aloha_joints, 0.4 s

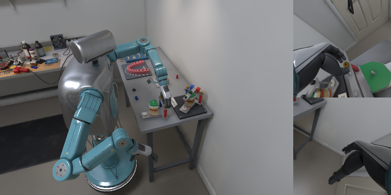R joints -26 47 44 144 58 -86 19, 318 -395 111, -9 0 -100, 100 0 -9, 96, tips 15 -12 123, 21 106 124, 4 106 125. L joints 105 25 -106 102 87 -39 10, 479 -11 127, 0 1 -100, -36 93 0, 27, tips 15 -26 124, 24 -68 125, 6 -68 125. Torso joints 270. Base. Camera 343 -911 963, 1 76 -65, 100 -5 -4
[1.839, 0.442, -1.856, 1.779, 1.510, -0.684, 0.172, 0.28, 0.015, -0.026, 0.124, 0.024, -0.068, 0.125, 0.006, -0.068, 0.125, -0.460, 0.827, 0.762, 2.509, 1.008, -1.502, 0.324, 1.00, 0.015, -0.012, 0.123, 0.021, 0.106, 0.124, 0.004, 0.106, 0.125, 0.270, 0.000, 0.000, 0.000]

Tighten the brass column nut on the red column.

[1.696, 0.386, -1.683, 1.955, 0.891, -1.188, 1.213, 0.28, 0.015, -0.025, 0.124, 0.024, -0.068, 0.125, 0.006, -0.068, 0.125, -0.461, 0.826, 0.768, 2.510, 1.012, -1.504, 0.322, 1.00, 0.015, -0.012, 0.123, 0.021, 0.106, 0.124, 0.004, 0.106, 0.125, 0.269, 0.000, 0.000, 0.000]
